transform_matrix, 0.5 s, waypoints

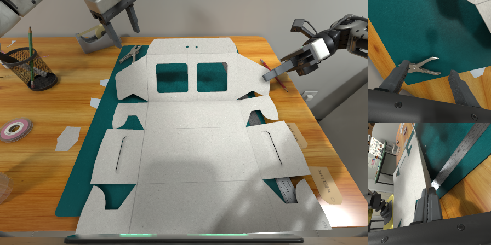R 472 -235 807, -29 86 -43, 70 -12 -70, 0. L 603 172 858, 17 -7 -98, -81 56 -18, 70. Base. Head 0 54. Camera 113 0 1090, 58 0 -81, 0 -100 0
right matrix: 0.653 0.700 -0.289 0.472 0.503 -0.117 0.856 -0.235 0.565 -0.705 -0.429 0.807; gripper: 0.000
left matrix: -0.566 -0.806 0.172 0.603 -0.823 0.564 -0.068 0.172 -0.042 -0.180 -0.983 0.858; gripper: 0.070
base: 0.000 0.000 0.000
head: -0.002 0.951

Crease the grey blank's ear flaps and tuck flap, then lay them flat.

right matrix: 0.653 0.700 -0.290 0.472 0.506 -0.117 0.855 -0.235 0.564 -0.704 -0.431 0.807
left matrix: 0.235 -0.960 0.153 0.590 -0.963 -0.251 -0.099 0.146 0.134 -0.124 -0.983 0.883; gripper: 0.038
